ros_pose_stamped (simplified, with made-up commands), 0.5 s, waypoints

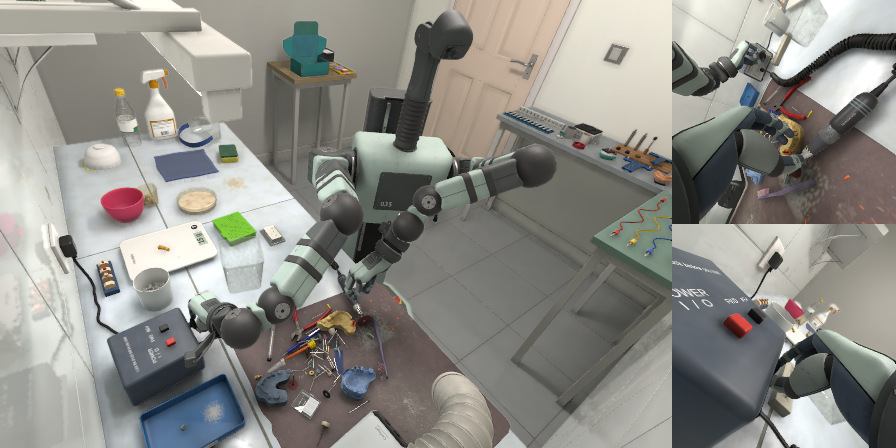R 463 -496 47, -20 -31 -93, -77 -54 34, 8, tips 13 26 104, 12 56 105, 6 38 53, -8 36 47. L 383 -128 66, 12 4 -99, -37 93 -1, 24, tips 12 -21 105, 20 -58 105, 5 -58 105, -8 -34 55. Base. Camera 942 -295 728, -77 12 -62, 6 99 11
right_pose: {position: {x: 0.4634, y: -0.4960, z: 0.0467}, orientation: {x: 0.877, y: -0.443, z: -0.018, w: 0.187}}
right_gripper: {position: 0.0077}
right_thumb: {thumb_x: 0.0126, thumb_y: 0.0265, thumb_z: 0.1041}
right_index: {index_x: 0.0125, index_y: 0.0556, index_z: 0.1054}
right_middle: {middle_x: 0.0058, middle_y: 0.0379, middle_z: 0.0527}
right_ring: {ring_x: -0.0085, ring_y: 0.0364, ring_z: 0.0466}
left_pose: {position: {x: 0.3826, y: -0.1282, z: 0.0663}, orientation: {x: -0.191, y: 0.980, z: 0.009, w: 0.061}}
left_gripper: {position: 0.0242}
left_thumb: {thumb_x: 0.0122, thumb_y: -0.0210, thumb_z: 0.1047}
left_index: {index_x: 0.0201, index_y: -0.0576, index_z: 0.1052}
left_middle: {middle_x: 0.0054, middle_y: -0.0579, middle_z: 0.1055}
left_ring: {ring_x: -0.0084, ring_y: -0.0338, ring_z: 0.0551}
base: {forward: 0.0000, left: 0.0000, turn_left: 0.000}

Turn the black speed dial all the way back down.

right_pose: {position: {x: 0.4639, y: -0.4971, z: 0.0465}, orientation: {x: 0.877, y: -0.443, z: -0.017, w: 0.186}}
right_gripper: {position: 0.0240}
right_thumb: {thumb_x: 0.0133, thumb_y: 0.0140, thumb_z: 0.1040}
right_index: {index_x: 0.0130, index_y: 0.0666, index_z: 0.1047}
right_middle: {middle_x: 0.0058, middle_y: 0.0379, middle_z: 0.0577}
right_ring: {ring_x: -0.0085, ring_y: 0.0344, ring_z: 0.0516}
left_pose: {position: {x: 0.3831, y: -0.1283, z: 0.0660}, orientation: {x: -0.191, y: 0.980, z: 0.009, w: 0.061}}
left_gripper: {position: 0.0241}
left_thumb: {thumb_x: 0.0121, thumb_y: -0.0211, thumb_z: 0.1047}
left_index: {index_x: 0.0202, index_y: -0.0584, index_z: 0.1052}
left_middle: {middle_x: 0.0054, middle_y: -0.0578, middle_z: 0.1054}
left_ring: {ring_x: -0.0084, ring_y: -0.0338, ring_z: 0.0549}
base: {forward: 0.0001, left: -0.0001, turn_left: 0.000}
